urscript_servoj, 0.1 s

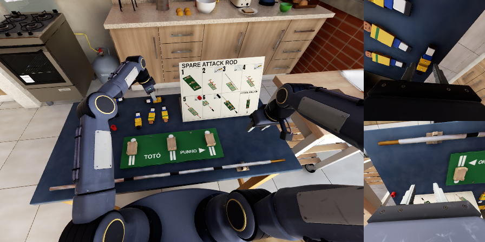R joints 1 -7 -16 119 -22 52 -8, 342 -351 140, 20 0 -98, 0 100 0, 46. L joints -5 72 19 30 -29 77 -52, 696 77 37, 7 -19 -98, 93 38 -1, 46. Torso joints 464. Base. Camera 46 -10 637, 59 -8 -80, -13 -99 0
servoj([0.0137, -0.1274, -0.2851, 2.0816, -0.3832, 0.9061, -0.1448]) # right
rq_move(147) # right
servoj([-0.0813, 1.2639, 0.3340, 0.5299, -0.5016, 1.3473, -0.9079]) # left
rq_move(149) # left
set_torso([0.464])
set_base([0.000, 0.000, 0.0000])

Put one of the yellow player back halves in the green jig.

servoj([-0.1264, 1.3559, 0.3510, 0.3482, -0.5186, 1.4733, -1.1611]) # left
